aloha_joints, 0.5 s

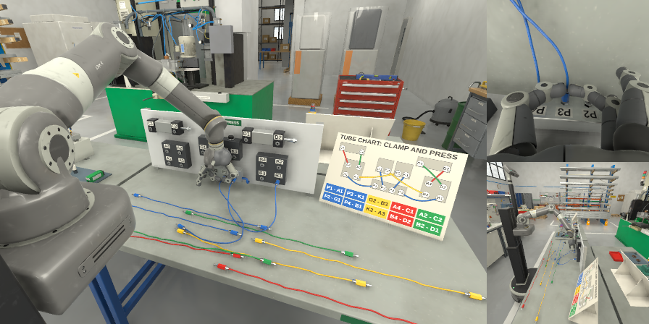R joints -18 68 -38 86 -107 -46 58, 699 -85 841, 14 -1 -99, 6 100 0, 2, tips 0 -15 159, 30 95 176, 0 10 161, -30 95 176. Torso joints 875. Base. Camera -166 -378 1392, 87 19 -45, 21 -98 -2
[-0.318, 1.189, -0.665, 1.504, -1.868, -0.795, 1.008, 0.01, 0.000, -0.015, 0.159, 0.030, 0.095, 0.176, 0.000, 0.010, 0.161, -0.030, 0.095, 0.176, 0.875, 0.000, 0.000, 0.000]

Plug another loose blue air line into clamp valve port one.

[-0.342, 1.035, -0.646, 1.715, -1.885, -0.743, 0.764, 0.09, 0.000, -0.020, 0.158, 0.030, 0.112, 0.167, 0.000, 0.018, 0.160, -0.030, 0.112, 0.167, 0.875, 0.000, 0.000, 0.000]
